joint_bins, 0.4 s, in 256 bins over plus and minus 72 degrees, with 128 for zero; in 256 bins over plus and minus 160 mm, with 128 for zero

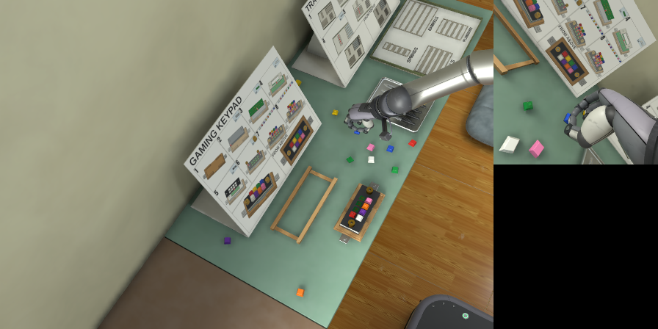R joints 134 33 11 97 89 13 -123, 575 -242 67, 1 0 -100, 100 6 1, 0, tips 15 32 91, 16 44 92, 5 37 54, -8 34 49. Torso joints 746. Base. Camera 273 583 1312, 35 -40 -85, -84 -53 -10

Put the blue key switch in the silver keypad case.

130 129 146 153 90 155 176 1 128 128 128 128 128 128 128 129 127 128 129 127 127 128 128 128
